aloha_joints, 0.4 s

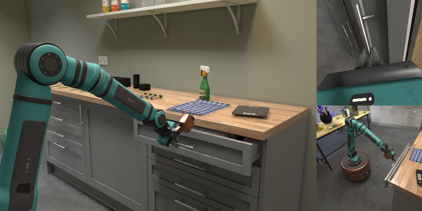R joints -50 11 112 -4 12 94, 573 613 34, 46 54 -71, 46 54 71, 12. Camera 543 -696 501, -4 98 -21, 100 4 -1
[-0.879, 0.184, 1.962, -0.065, 0.208, 1.645, 0.11]

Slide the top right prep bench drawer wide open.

[-0.881, 0.027, 2.139, -0.059, 0.234, 1.643, 0.00]
